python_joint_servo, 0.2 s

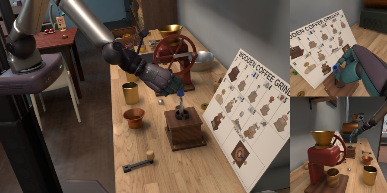R joints 21 45 -8 87 105 22 -57, 708 -206 1123, 51 47 -72, 68 -74 0, 5, tips 15 32 124, 16 58 126, 7 45 63, -10 42 57, -21 40 53. Torso joints 834. Base. Camera 771 -1069 1555, -18 87 -47, 98 14 -12
arm.servo_j([0.373, 0.791, -0.131, 1.513, 1.841, 0.381, -0.993])
arm.gripper.move(0.005)
arm.move_thumb(0.015, 0.032, 0.124)
arm.move_index(0.016, 0.058, 0.126)
arm.move_middle(0.007, 0.045, 0.063)
arm.move_ring(-0.010, 0.042, 0.057)
arm.move_little(-0.021, 0.040, 0.053)
torso.move(0.834)
base.move(0.000, 0.000, 0.000)

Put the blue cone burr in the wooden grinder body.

arm.servo_j([0.368, 0.827, -0.139, 1.514, 1.931, 0.396, -1.082])
arm.gripper.move(0.000)
arm.move_thumb(0.016, 0.044, 0.121)
arm.move_index(0.018, 0.046, 0.122)
arm.move_ring(-0.010, 0.043, 0.056)
arm.move_little(-0.021, 0.041, 0.053)
